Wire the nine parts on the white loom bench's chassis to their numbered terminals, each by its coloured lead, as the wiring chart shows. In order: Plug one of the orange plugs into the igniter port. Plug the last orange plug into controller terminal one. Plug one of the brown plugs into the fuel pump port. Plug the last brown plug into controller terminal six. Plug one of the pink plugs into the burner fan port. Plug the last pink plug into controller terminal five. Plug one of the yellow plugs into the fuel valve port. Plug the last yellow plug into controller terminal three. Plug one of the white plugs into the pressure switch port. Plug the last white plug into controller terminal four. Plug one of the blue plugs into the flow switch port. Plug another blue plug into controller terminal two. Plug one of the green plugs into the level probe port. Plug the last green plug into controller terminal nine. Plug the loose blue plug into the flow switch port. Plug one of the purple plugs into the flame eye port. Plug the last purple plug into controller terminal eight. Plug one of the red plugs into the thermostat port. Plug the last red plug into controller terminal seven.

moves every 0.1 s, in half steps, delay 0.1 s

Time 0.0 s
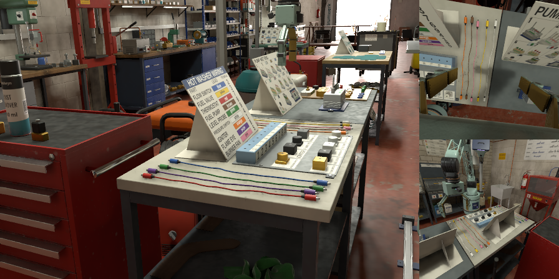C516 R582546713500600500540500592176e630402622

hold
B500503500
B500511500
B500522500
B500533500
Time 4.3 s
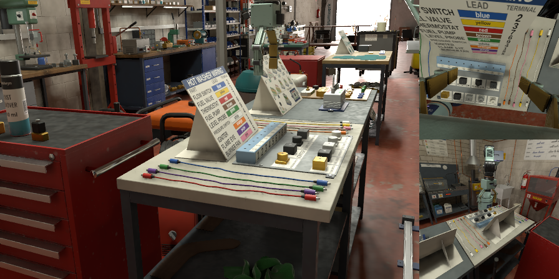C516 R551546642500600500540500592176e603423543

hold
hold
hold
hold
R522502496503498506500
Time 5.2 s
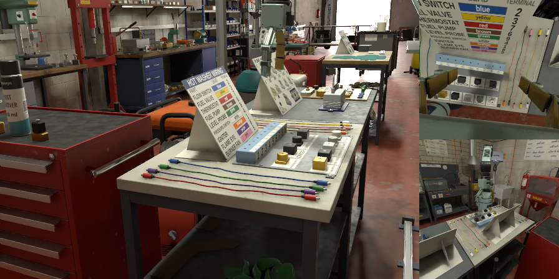C516 R559547640489599504538501593176e615416535

R562496489512494538500
R562498489512494538500
R563500490511494535500
R565498489511494535500
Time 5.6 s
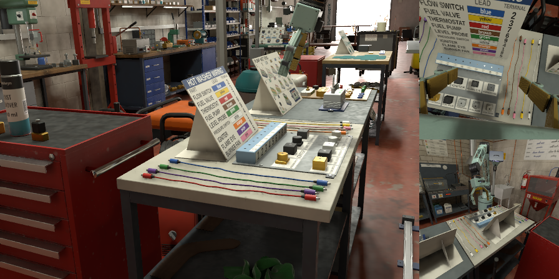C516 R572546638463592512533501594176e631409528

R562500489511494535500
R558498490511494532500
R551500492510494528500
R542500492505496518500
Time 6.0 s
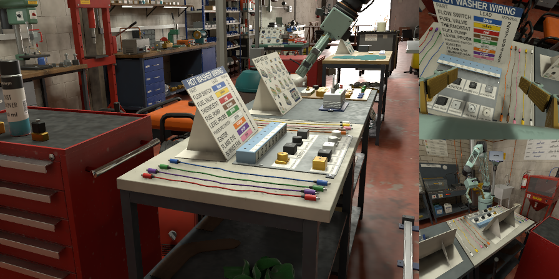C516 R585546635442579518529500596176e643408526

R535500494502498510500
R520500496499498504500
R510502498499498501500
R503502500
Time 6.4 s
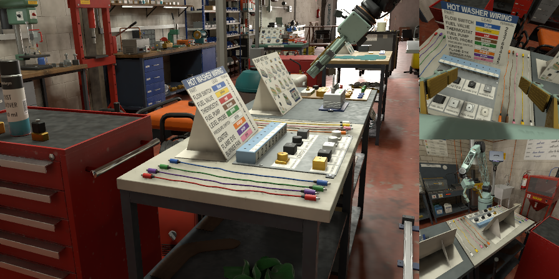C516 R591545634435574518527500596176e647408527

hold
hold
hold
R492508520500500500460
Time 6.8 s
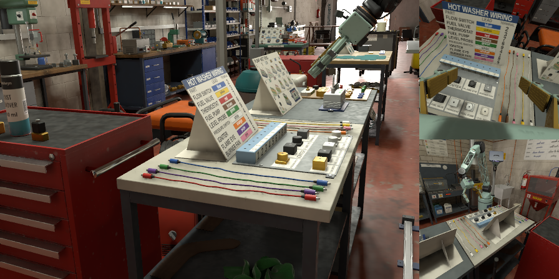C516 R591546634435574518527500596176e647408527

R485516543500500500460
R477524566500500500460
R475524575500500503460
R472528580502500504460
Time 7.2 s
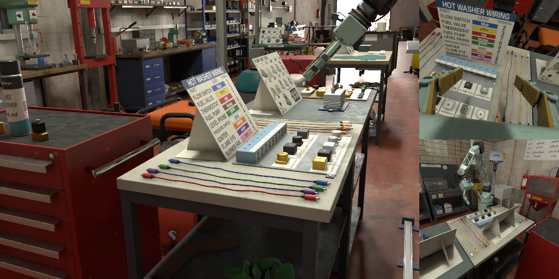C516 R589548642436575517526500596148e646412535

R470530581503500506460
R465528577505500507460
R464530575506502508460
R461534573506502508460
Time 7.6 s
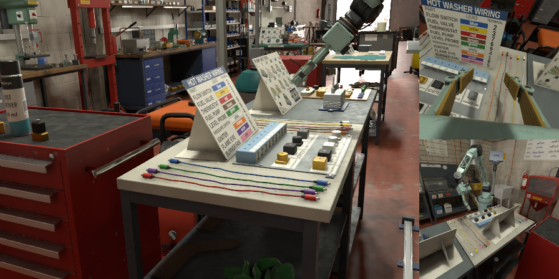C516 R581555661433573516524501597082e642424555

R458534570506500508460
R453536566505500507465
R452536562505502507500
R450536555506502508500
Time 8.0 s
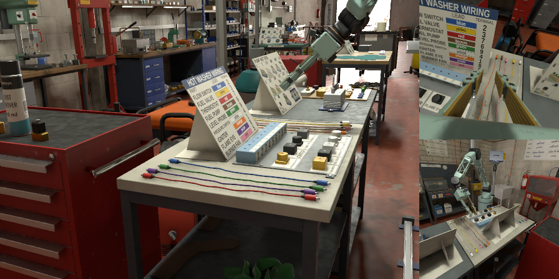C516 R572563675430570515523501597026e638436568

R448536550506502508500
R445538545505502507500
R444538541505502507500
R445536536505502507500
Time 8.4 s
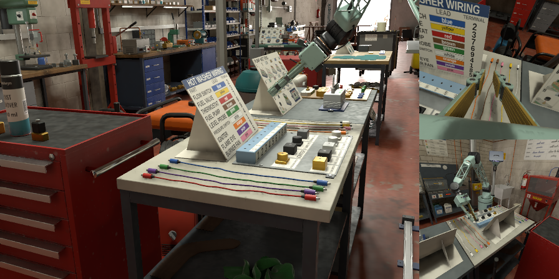C516 R561571685428567516522501597026e633446578

R445536531505502507500
R444534525505500507500
R444536519503500506500
R444534517503502506500
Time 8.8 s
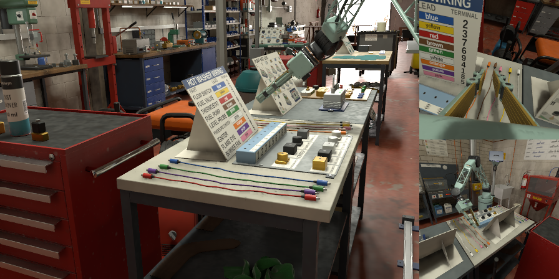C516 R551578691425565516521501598026e629453583

R447532514503502506500
R450530511
R449530508
R449530505
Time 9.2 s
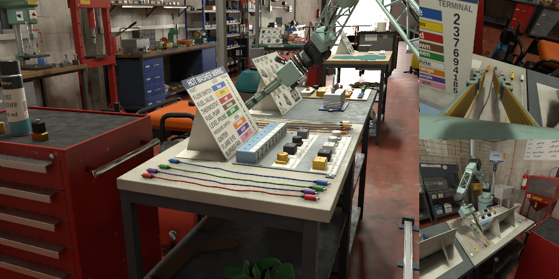C516 R539586694424563516521501598026e621462589

R452530505
R453526503
R461524505
R472518504
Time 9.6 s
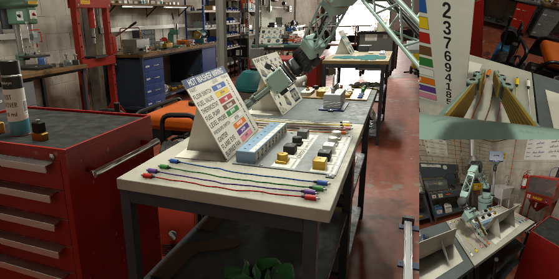C516 R530591695424562516521500598026e616466591

R479512502
R487508502
R494504500
hold
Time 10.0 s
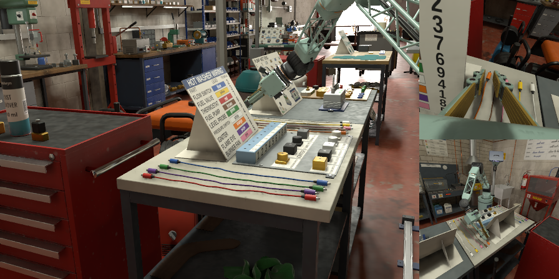C516 R525594695424562517521500598026e613468592

hold
R494508500
R487518502
R483530504
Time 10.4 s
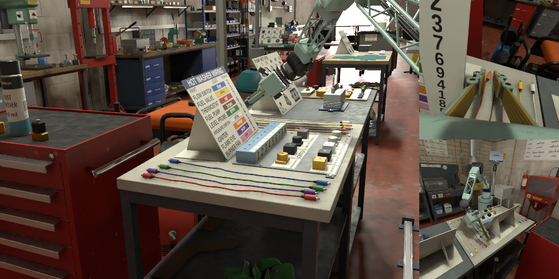C516 R524595695424562517522500598026e612470592

R485532505
R487528502
R489524500
R494514500
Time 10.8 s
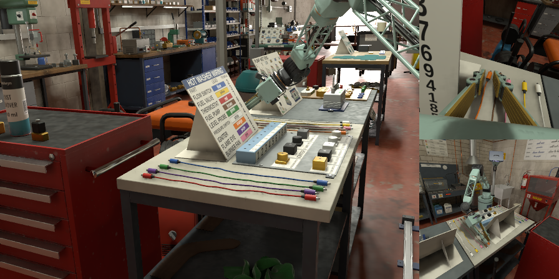C516 R521601696424562517521500598026e610473594

hold
R500500500
R497502500500500500474
hold
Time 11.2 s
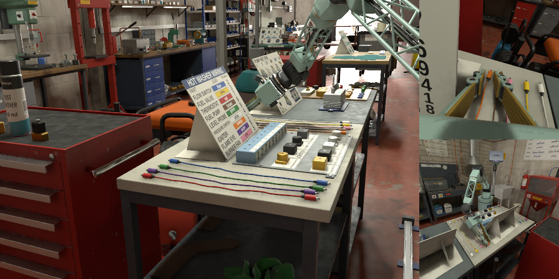C516 R520603696423562517522500598026e610475595

hold
hold
hold
hold
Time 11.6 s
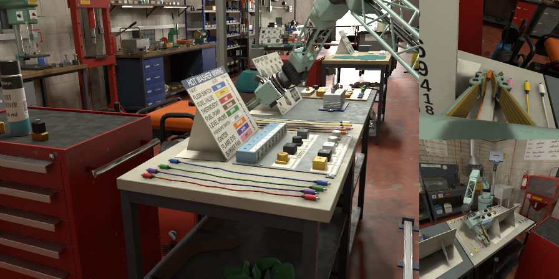C516 R520603696423562517522500598014e609475595

hold
hold
R501478501
R507452501
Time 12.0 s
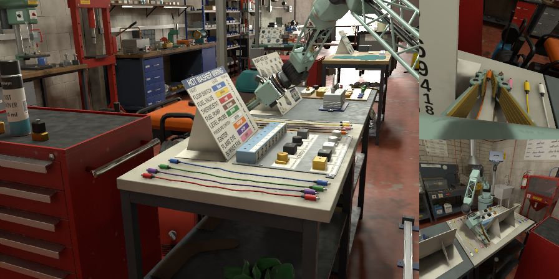C516 R520603696423562517522500598014e610474594

R521428498
R535422494497500494500
R555426491494500486500
R570432486491500478500
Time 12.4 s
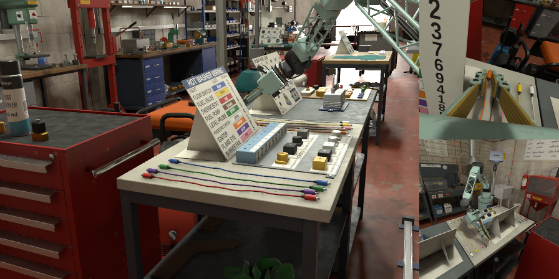C516 R526588695425564517523500597014e614462588

R577442481487500469500
R577450475484500464500
R572458463483500460500
R567466448484500458500
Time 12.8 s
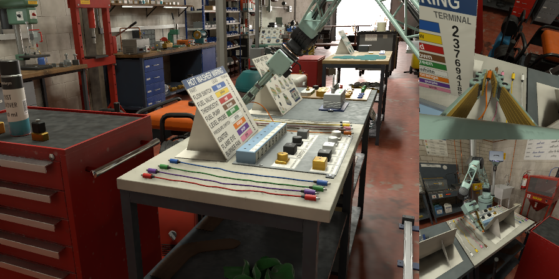C516 R539578692436576513524503597014e617453582

R556472432484502458500
R546478423484502458500
R534484415484500458500
R529488410483500457500
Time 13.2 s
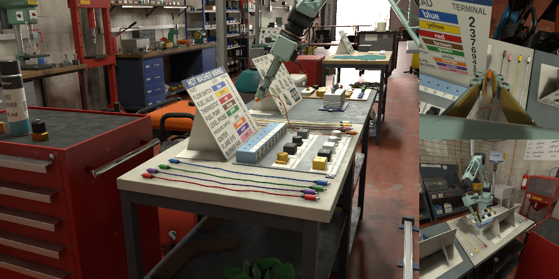C516 R553571676461592505527506596014e615440569

R521492408483500457500
R517494407481500458500
R514498405481500458500
R511500405481502458500
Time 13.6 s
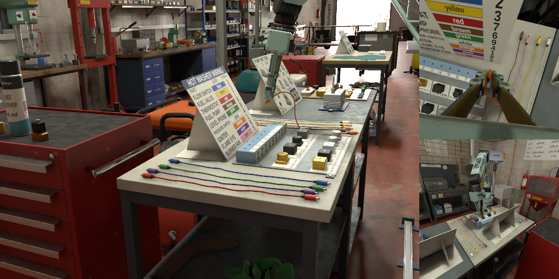C516 R557569657487599496530508595014e607435560

R507500406481502458500
R506500405481502458500
R504502404481502458500
R504504404481502458500
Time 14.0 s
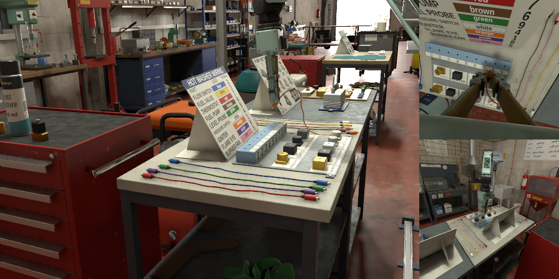C516 R559569640510599487534509594014e599434555

R506506405480502460500
R506508405481502461500
R506512405481502461500
R504518404483502463500
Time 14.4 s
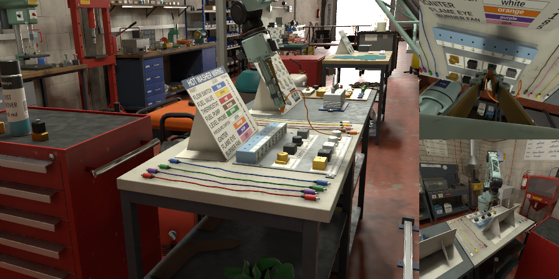C516 R560570617537590476538509592014e585438551

R503528411485502470500
R504534419489502479500
R503544440491502489500
R501550463
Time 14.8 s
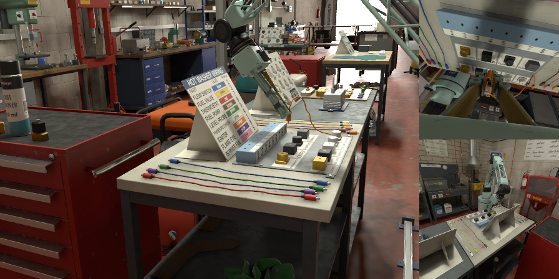C516 R561575599553579470540508591014e576441549

R501548484
R501540493
R499526499501500501500
R499514501
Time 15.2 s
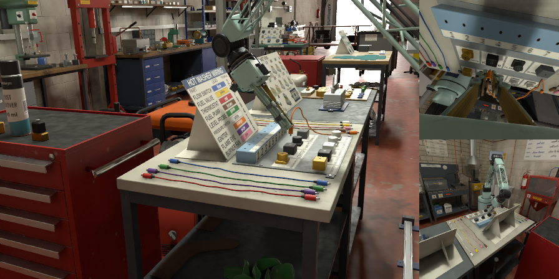C516 R561585596554578467541510591014e573445552

hold
R500500500
hold
hold
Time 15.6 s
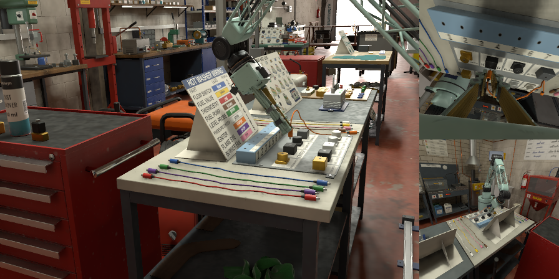C516 R561586596554578468540509591014e573445552

hold
R500510497499500499500
R501520496497500497500
R500522497498500496500
R499518499
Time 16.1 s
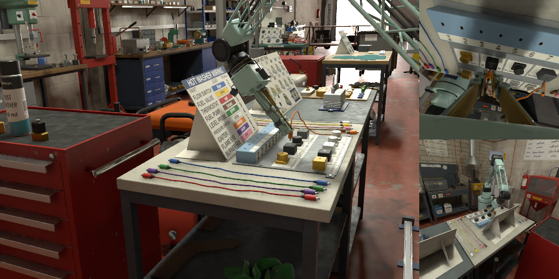C516 R561588596555577467540510591014e572447553

R500516500
R500514500
R500514500
R499516499
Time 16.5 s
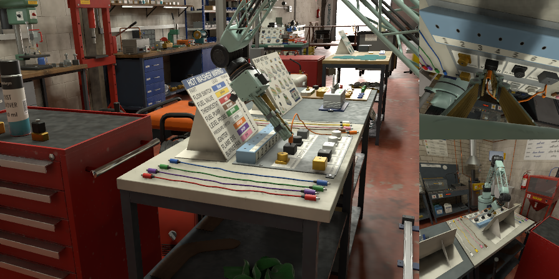C516 R561591596556576468540509591014e570449554

R499520499
R499522499
R501518499
hold
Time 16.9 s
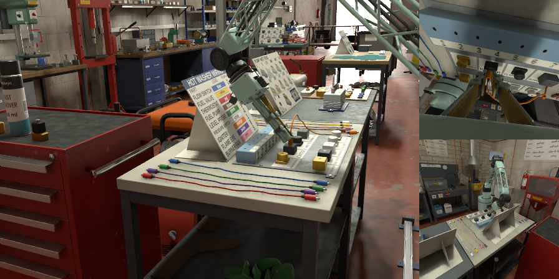C516 R561593596556576468540509591014e569450555

hold
R501506499
R501500499
R501498499
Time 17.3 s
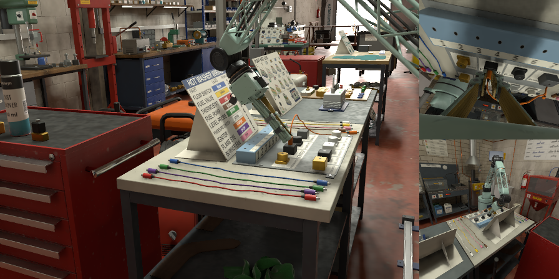C516 R561593596556576468540509591014e570450555

hold
hold
R499500499497500500512
hold
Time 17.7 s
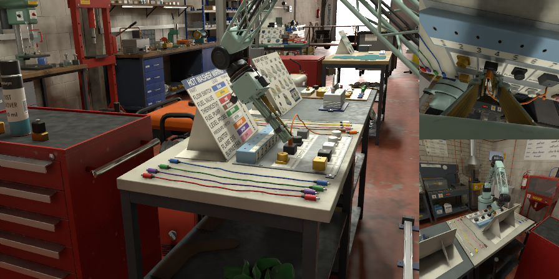C516 R561593596555577468540509591014e570449555

hold
R499498501
R488482508
R475464515
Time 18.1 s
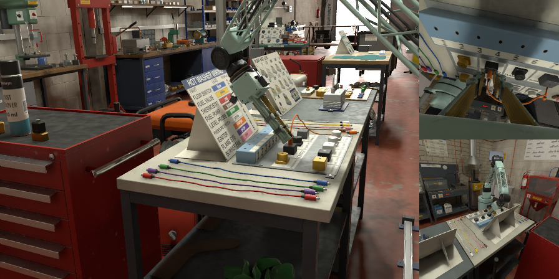C516 R561592596555577467540510591026e570450555

R464446524
R462436530
R468430538500498497500
R482430546501496496500
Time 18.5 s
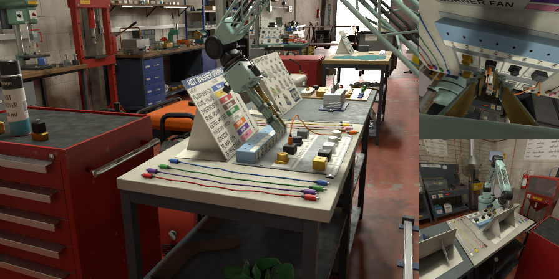C516 R553580601555577467540510591026e570449553

R504436555500492494500
R530442560501488493500
R552454561502484491500
R569464561502482489500
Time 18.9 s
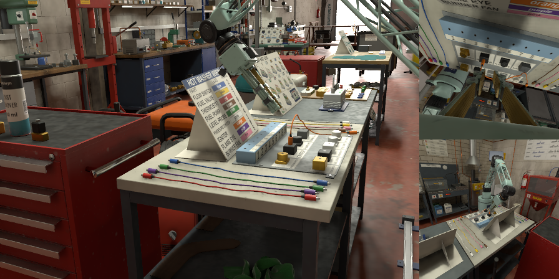C516 R556567613559576472535508593026e572448555

R582478559502480489500
R590486555502480489500
R594490551505480488500
R597498551505480488500
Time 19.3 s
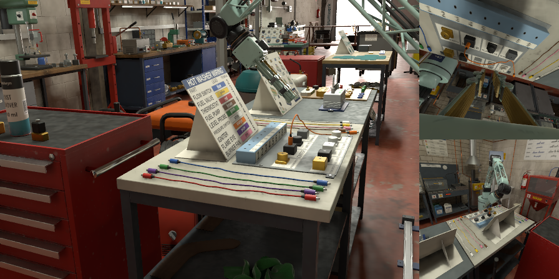C516 R573563625566573480523506597026e579446557

R598502549505478488500
R600506548504478490500
R597512545504478490500
R594520545504480490500
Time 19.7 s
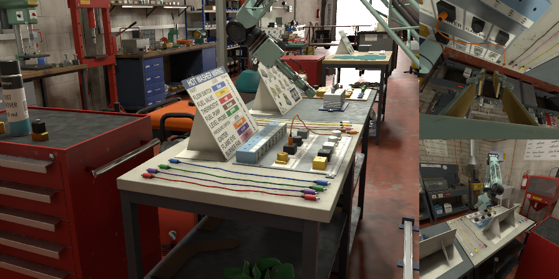C516 R593563635572569490510503599026e586443558

R588528540504480490500
R582536537505480491500
R574544532505482491500
R563550526504484493500
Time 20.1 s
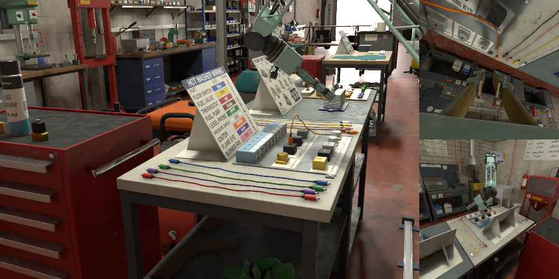C516 R611570643577564501498502600026e592443562

R552556518503488494500
R540558512503492497500
R530560509
R524558503
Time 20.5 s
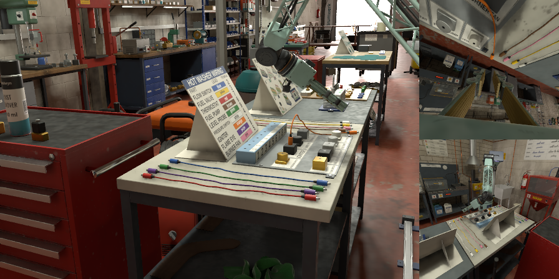C516 R620580646579561506492501600026e593446566

R517550502
R513544501
R508532500
R507522501
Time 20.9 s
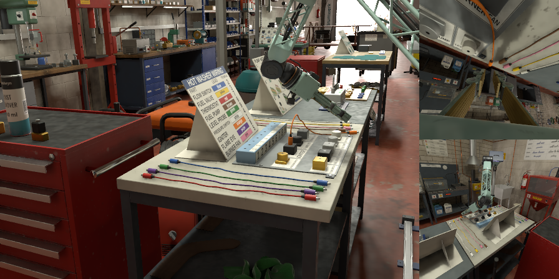C516 R625591647579561507491500600026e593451571

R504512501
R503506500
hold
R500500500
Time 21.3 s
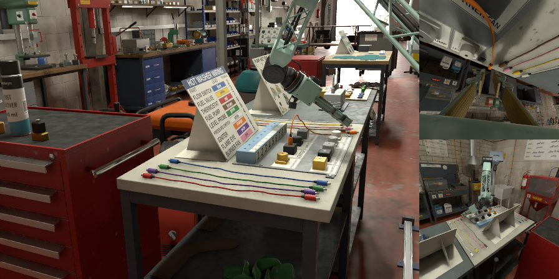C516 R626594647579561507491500600026e593453572

hold
hold
R507508501
R514518505
R522528506500502500500
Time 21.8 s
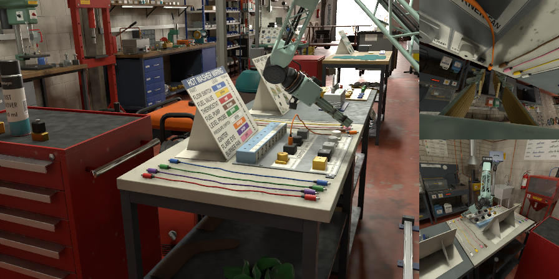C516 R626595647579561507491500600026e593453572

R520532505
R517530502500502500500
R511526502
R507516501
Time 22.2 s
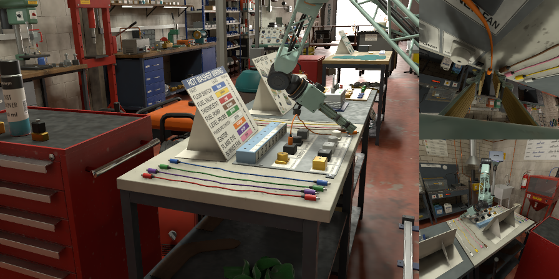C516 R630601648579561506493500600026e594457576

R503508500
hold
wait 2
R500502500500500500490
R500502500500500500490
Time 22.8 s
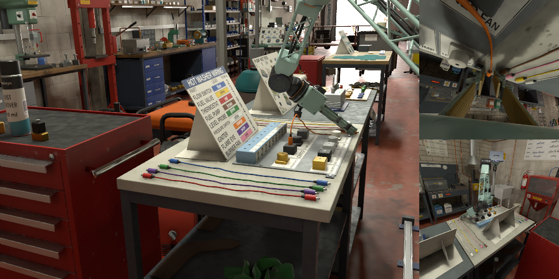C516 R631603648579561506492500600026e594458577

R500502500500500500490
hold
R500502500499500501491
R500500500499500501492
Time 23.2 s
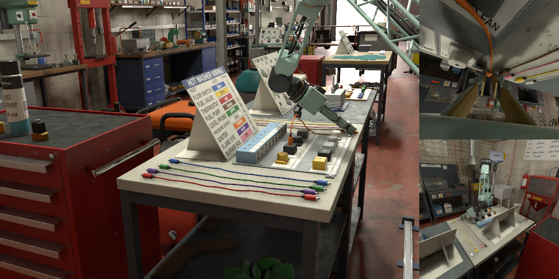C516 R631603648579561506492500600014e594458577

R500500500500500500493
R500500500500500500493
R500500500500500500493
hold
hold
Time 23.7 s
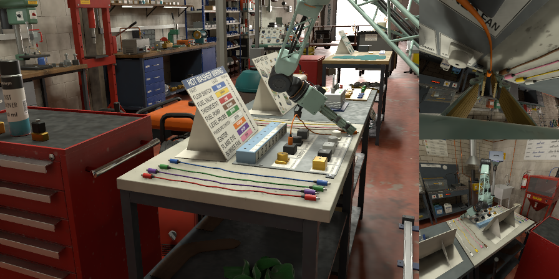C516 R631603648579561506492500600014e594458577

R496478496
R487452491
R478428483500500503500
R472422480500502506500
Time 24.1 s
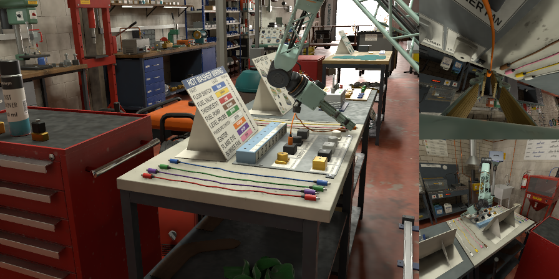C516 R629596647579562506492500600014e594455575

R466420475500504511500
R461422472499504518500
R455428467498504526500
R445434463500506533500
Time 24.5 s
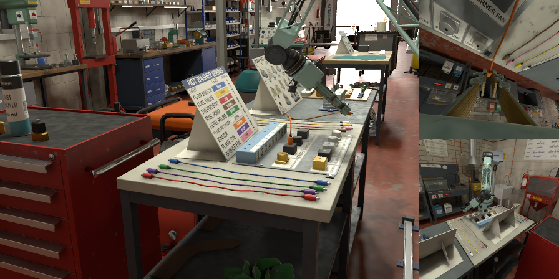C516 R622580641572569507492498600014e597441562

R439442457499506537500
R433450452499506540500
R427460449500506541500
R423464445499506543500
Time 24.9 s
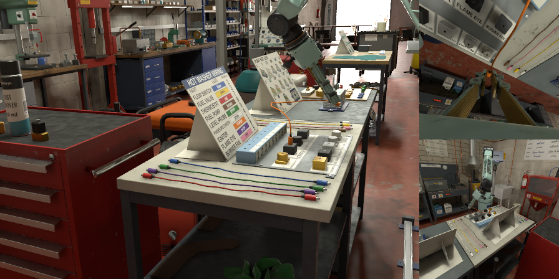C516 R608568632553584506496495600014e604425546

R421470444499506543500
R420476443498506544500
R417484443498504544500
R417488443498504544500
